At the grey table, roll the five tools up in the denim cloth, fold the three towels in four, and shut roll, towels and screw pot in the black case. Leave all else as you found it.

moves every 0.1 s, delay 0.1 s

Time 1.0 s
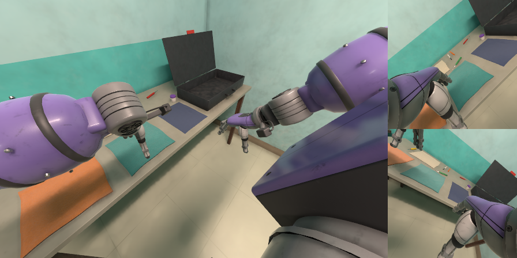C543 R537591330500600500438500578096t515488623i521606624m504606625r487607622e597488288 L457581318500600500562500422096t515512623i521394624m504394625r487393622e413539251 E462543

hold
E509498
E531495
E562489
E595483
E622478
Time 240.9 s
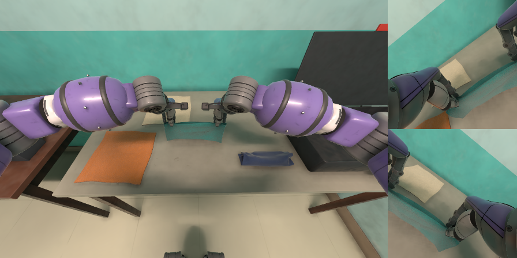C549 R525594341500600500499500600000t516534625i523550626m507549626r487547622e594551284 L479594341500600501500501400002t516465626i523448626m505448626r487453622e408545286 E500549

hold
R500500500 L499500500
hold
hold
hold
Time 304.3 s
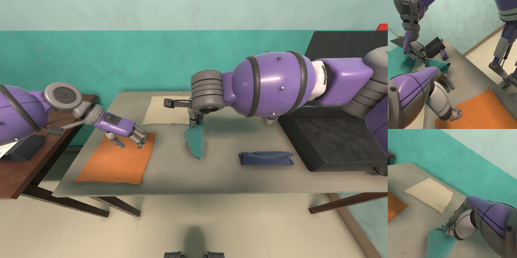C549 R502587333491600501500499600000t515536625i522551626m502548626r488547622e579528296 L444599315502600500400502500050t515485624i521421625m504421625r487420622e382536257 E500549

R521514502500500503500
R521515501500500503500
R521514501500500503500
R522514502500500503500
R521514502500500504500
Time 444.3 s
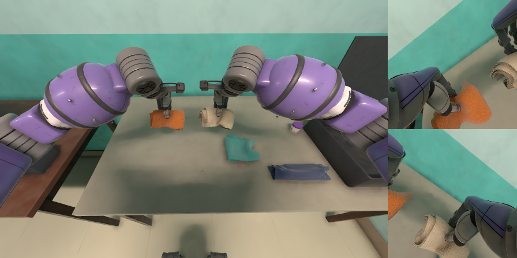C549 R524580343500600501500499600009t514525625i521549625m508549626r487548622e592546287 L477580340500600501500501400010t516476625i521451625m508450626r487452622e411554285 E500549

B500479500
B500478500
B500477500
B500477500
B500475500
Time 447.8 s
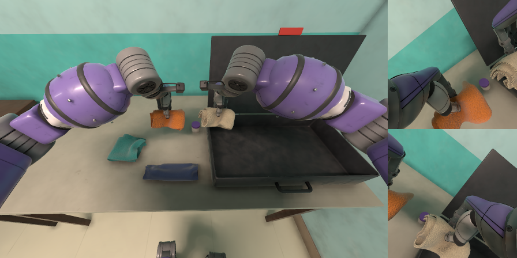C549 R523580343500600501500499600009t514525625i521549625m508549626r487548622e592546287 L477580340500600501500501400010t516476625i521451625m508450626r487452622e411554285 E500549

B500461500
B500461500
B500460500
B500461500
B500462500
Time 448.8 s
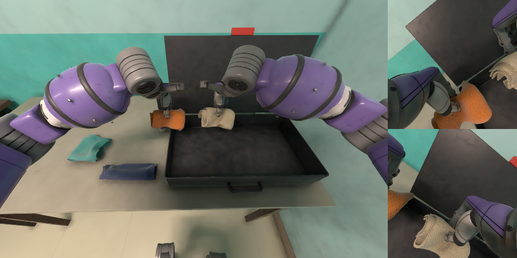C549 R523580343500600501500499600009t514525625i521549625m508549626r487548622e592546287 L477580340500600501500501400010t516476625i521451625m508450626r487452622e410554285 E500549

B500467499
B500468499
B500468500
B500469500
B500470500
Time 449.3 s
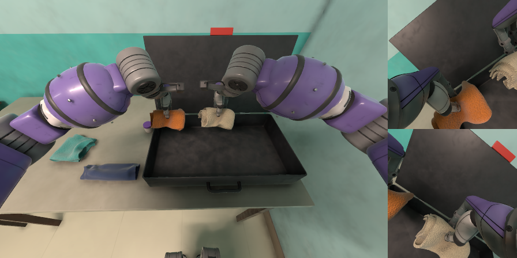C549 R523580343500600501500499600009t514525625i521549625m508549626r487548622e592546287 L477580340500600501500501400010t516476625i521451625m508450626r487452622e410554285 E500549

B500471500
B500473500
B500475500
B500475500
B500476500
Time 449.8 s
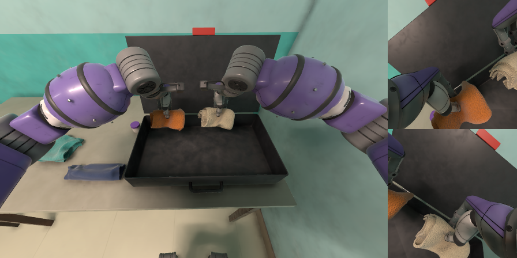C549 R523580343500600501500499600009t514525625i521549625m508549626r487548622e592546287 L477580340500600501500501400010t516476625i521451625m508450626r487452622e411554285 E500549

B500477500
B500479500
B500481500
B500482500
B500483500
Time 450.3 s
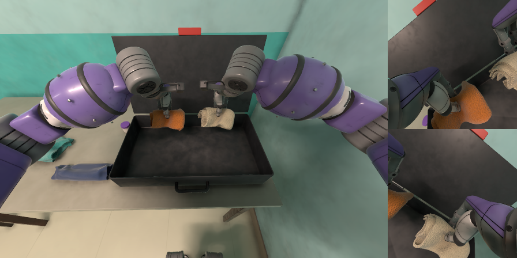C549 R523580343500600501500499600009t514525625i521549625m508549626r487548622e592546287 L477580340500600501500501400010t516476625i521451625m508450626r487452622e411554285 E500549

B499484500
B499486500
B500488500
B501489500
B500490500
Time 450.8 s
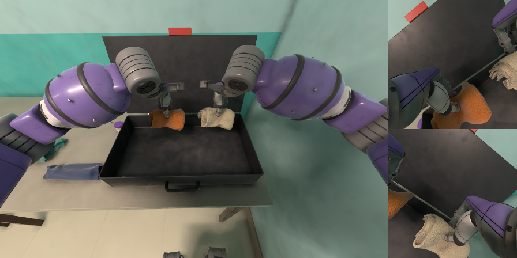C549 R523580343500600501500499600009t514525625i521549625m508549626r487548622e592546288 L477580340500600501500501400010t516476625i521451625m508450626r487452622e410554285 E500549

B500491500
B500493500
B500495500
B500497500
hold
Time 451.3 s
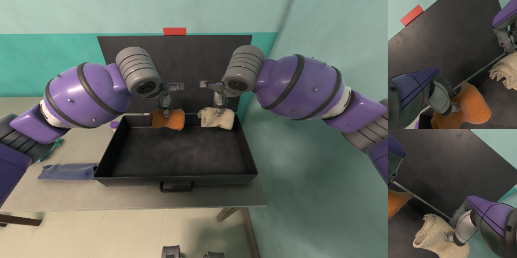C549 R523580343500600501500499600009t514525625i521549625m508549626r487548622e592546287 L477580340500600501500501400010t516476625i521451625m508450626r487452622e411554285 E500549

hold
hold
hold
R506509499 L508509501
R512517497 L515517502
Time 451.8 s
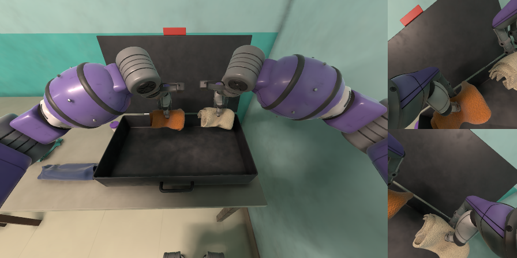C549 R523580343500600501500499600009t514525625i521549625m508549626r487548622e592546287 L477580340500600501500501400010t516476625i521451625m508450626r487452622e411554285 E500549

R514521497 L516521501
R511520498 L512520501
R506519499 L506519501
R501518499 L502519500
R500519500 L500519500
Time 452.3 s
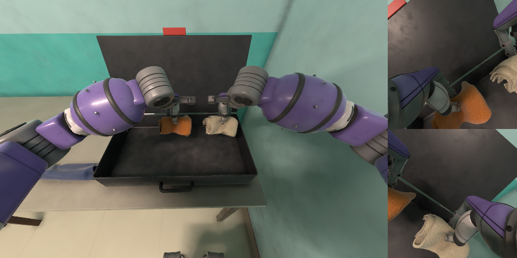C549 R529590342500600501499499600009t514525625i521549625m508549626r487548622e596551283 L483590341500600501500501400010t516476625i521451625m508450626r487452622e415559286 E500549

R500519500 L500519500
R500518500 L500518500
R500518500 L500518500
R500518500e500505498 L500518500e499505497
R500517500e500504498 L500517500e499504497
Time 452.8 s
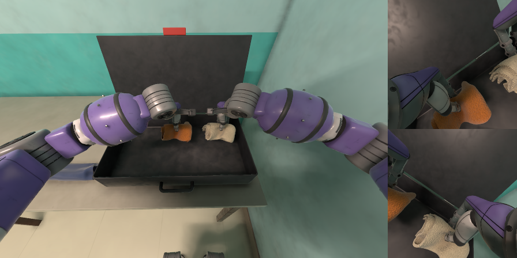C549 R529600342500600501500499600009t514525625i521549625m508549626r487548622e596556281 L483600341500600501500501400010t516476625i521451625m508450626r487452622e416564284 E500549

R500516500e500506497 L500516500
R500518499e499507497 L500517500
R500517500 L500517500
R500515500 L500515500
R500509500 L500509500
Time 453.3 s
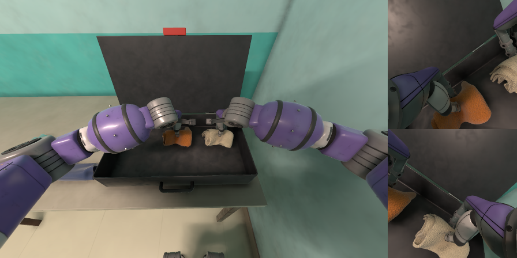C549 R529610342500600501500499600009t514525625i521549625m508549626r487548622e596559280 L483610341500600501500501400010t516476625i521451625m508450626r487452622e416567282 E500549

hold
R500500500
hold
hold
hold
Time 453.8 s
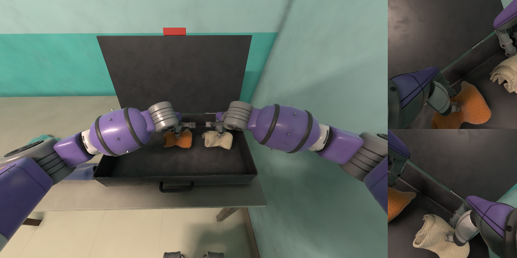C549 R529612342500600501500499600009t514525625i521549625m508549626r487548622e595560279 L483612341500600501500501400010t516476625i521451625m508450626r487452622e416568281 E500549

hold
Rt504534489 Lt502464488
Rt503529492i498488495m496493496r500503500 Lt501469490i499513494m497507496r500497500
Rt501510498i500510502m496509500r499514501 Lt499489497i501491502m496491500r499485502
Rt501490500i501529501m497528500r499531501 Lt499510499i500472501m497472500r499470501
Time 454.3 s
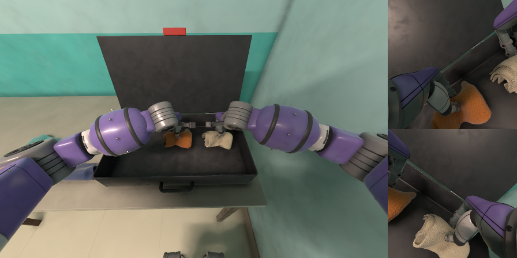C549 R529612342500600501500499600010t514525625i520549625m507550626r487549622e595560279 L483612341500600501500501400011t516476626i521450626m507450626r487451622e416568281 E500549

Rt502483500i503532500m500529499r500532500 Lt498517499i500469499m498474499r500471500
Rt502481499i502528496m500523497r501520498 Lt499519499i498474497m499479498r502482498
Rt501490499i501513497m500513498r501509498 Lt500510500i499487498m500487499r501491498
Rt500498500i500504500m500505500 Lt500502500i499496500m500494500r501495499
Li500501500m500498500
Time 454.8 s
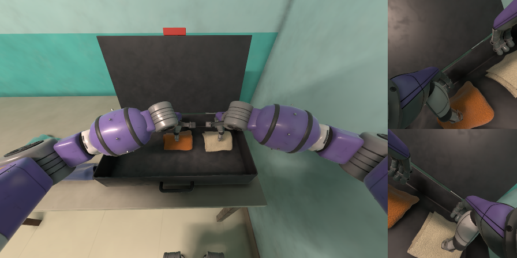C549 R529612342500600501499499600060t516508624i521585624m504583624r487583622e595560279 L483612341500600501500501400061t515492624i521415625m504418625r487419622e416568281 E500549

hold
Ri500499500
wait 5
R500501500 L500501500
hold
hold
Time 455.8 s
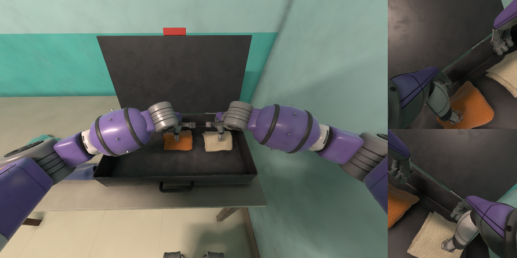C549 R529612342500600501500499600060t515509625i521584625m504584625r487584622e595560279 L483612341500600501500501400060t515491624i521416625m504416625r488415622e416568281 E500549

hold
R500501500 L500501500
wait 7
R501505498 L499505499
R502510496 L498509498
R501512497 L499512498
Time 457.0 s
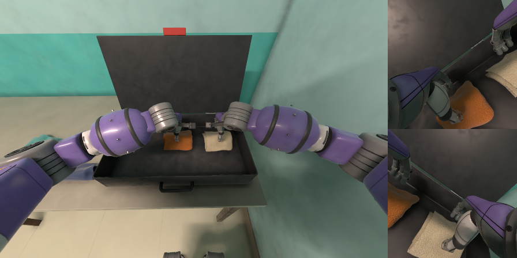C549 R529613342500600501500499600060t515509625i521584625m504584625r487584622e596561279 L483613341500600501500501400060t515491624i521416625m504416625r488415622e416569281 E500549

R500510499 L500511500
R500510500 L500511500
R500509500 L500509500
R500506500 L500505500
hold
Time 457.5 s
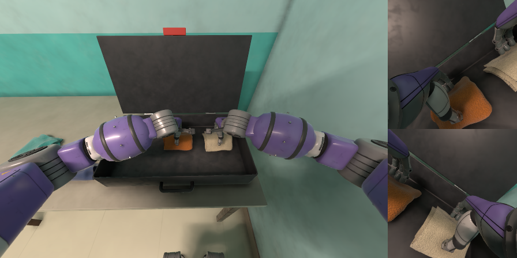C549 R529619341500600501499499600060t515509625i521584625m504584625r487584622e595563278 L483619341500600501500501400060t515491624i521416625m504416625r488415622e416571279 E500549

hold
hold
R500502500t500494500i500507500m500506500r500507500 L500503500t500505500i500494500m500494500r500494500
R500505500t500491500i500509500m500509500r500509500 L500506500t500511500i500489500m500489500r500489500
R500507500 L500507500t500511500i500489500m500489500r500489500
R500506500 L500506500
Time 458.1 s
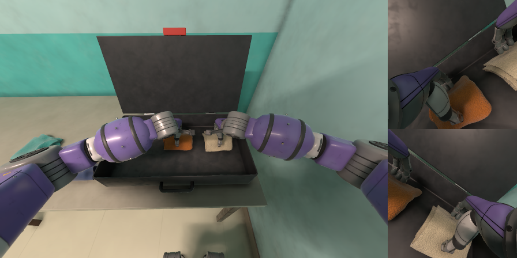C549 R529621341500600501499499600070t515504625i521590626m504589625r487590622e595564278 L483621341500600501500501400071t515496625i521410625m504410625r488410622e416572279 E500549

R500505500 L500505500
R500504500 L500504500
R500503500t500499500r500499500 L500503500
R500503500t500504500i500497500m500498500r500495500
Rt500508501i500495501m500497500 L500501500
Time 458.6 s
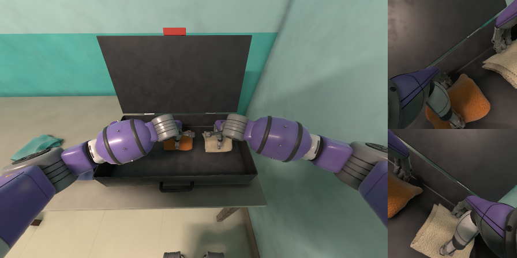C549 R529623341500600501500499600078t515500625i521593626m504593625r487593622e595565277 L483623341500600501500501400084t515503624i521404625m504404625r488403622e416573278 E500549

Rr500496500
Rt500505500i500497500m500498500r500497500
Rt500501500i500499500
Rt500499500i500501500
Rt500499500i500501500r500498500
R500498500 L500498500t500503500i500497500m500497500r500497500
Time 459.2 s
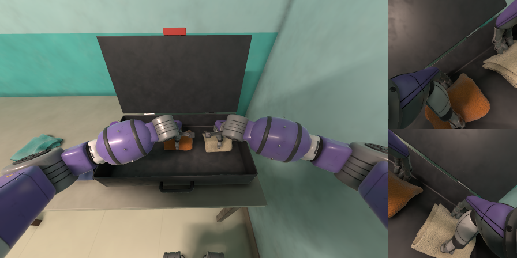C549 R529623341500600501500499600070t515504625i521589626m504590625r487587622e594565277 L483623341500600501500501400084t515503624i521404625m504404625r488403622e416573278 E500549

R500487500t500498500i500502500m500502500r500502500 L500487500e497493504
R500475499t500494500i500507500m500506500r500509500e505487504 L499474500e496488506
R499471499t500491499i500509499m500509500r500512500 L499470499e495487506
R497473499i500507499r500511500 L498473498
R495476499 L495477498
